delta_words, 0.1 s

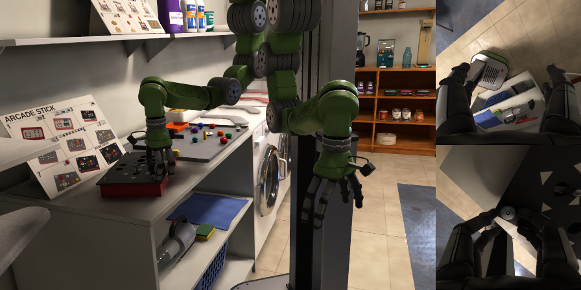R -195 405 1051, 0 100 0, -49 0 87, 33, tips 19 -24 147, 18 24 146, -18 24 146, -18 -23 147. L 247 402 758, 0 100 0, -81 0 -58, 126, tips 18 74 147, 18 -74 147, -18 -74 147, -18 74 147. Base. Camera 477, -1 29 96, 100 5 0

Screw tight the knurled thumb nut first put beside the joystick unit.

R left 3 away 3 ccw 13 open 1t500500500i500500500m500500500r500500500 L right 0 tipaway 0 B500500500
